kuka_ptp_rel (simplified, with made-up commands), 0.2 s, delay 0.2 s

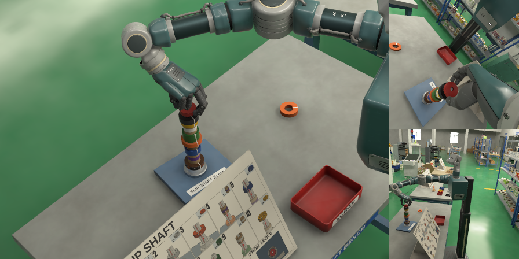R joints 92 -2 -99 38 121 -115 -139, 557 36 265, 0 0 -100, -100 -6 0, 39, tips 13 19 124, 24 73 125, 6 73 125, -11 43 56, -22 42 51. Torso joints 753. Base. Camera -87 976 1396, 38 -57 -73, -87 -48 -8

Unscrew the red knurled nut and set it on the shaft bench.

PTP_REL {A1 -1.17, A2 8.43, A3 3.19, A4 11.20, A5 1.27, A6 13.32, A7 22.01}
GRIP(55.9)
SET_thumb({thumb_x 1.4, thumb_y -3.4, thumb_z 0.5})
SET_middle({middle_x 0.0, middle_y 1.0, middle_z 0.1})
SET_ring({ring_x 0.0, ring_y -1.4, ring_z 4.5})
SET_little({little_x -0.9, little_y -0.4, little_z 3.5})
